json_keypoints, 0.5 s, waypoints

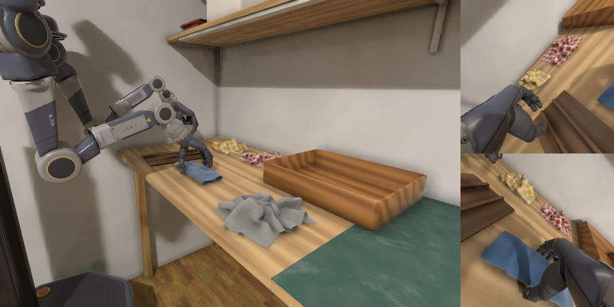R 500 -73 780, 1 0 -100, 99 15 1, 75, tips 15 2 125, 21 93 126, 4 92 125, -13 91 122, -28 92 108. L 553 171 868, 0 -1 -100, -99 13 -1, 30, tips 15 -24 124, 24 -69 126, 7 -69 125, -10 -40 66, -22 -39 59. Base. Camera 226 -893 1070, 44 86 -27, 89 -46 1
{"right": {"points": [499.0, -73.5, 900.1, 453.3, -80.2, 779.5, 547.5, -66.3, 780.6], "thumb": [14.7, 1.8, 124.7], "index": [21.1, 92.5, 125.7], "middle": [4.0, 91.6, 125.2], "ring": [-12.6, 91.5, 122.0], "little": [-27.6, 91.9, 108.2]}, "left": {"points": [552.2, 171.5, 988.1, 528.1, 173.9, 868.0, 577.5, 167.3, 868.3], "thumb": [14.8, -24.4, 124.4], "index": [23.7, -69.1, 125.5], "middle": [6.5, -69.3, 125.0], "ring": [-9.8, -40.4, 66.1], "little": [-21.7, -39.3, 59.2]}, "base": [0.0, 0.0, 0.000]}

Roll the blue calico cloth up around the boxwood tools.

{"right": {"points": [501.5, -72.2, 919.1, 449.2, -80.1, 800.7, 546.2, -65.7, 797.6], "thumb": [14.8, 0.9, 124.7], "index": [21.1, 93.0, 125.7], "middle": [4.1, 93.4, 125.1], "ring": [-12.6, 94.0, 121.9], "little": [-27.6, 94.6, 107.3]}, "left": {"points": [552.3, 172.1, 987.8, 528.1, 174.6, 867.6, 577.7, 168.0, 867.9], "thumb": [15.0, -24.1, 124.4], "middle": [6.5, -69.4, 125.0], "ring": [-9.8, -40.4, 66.2], "little": [-21.4, -39.4, 58.7]}}
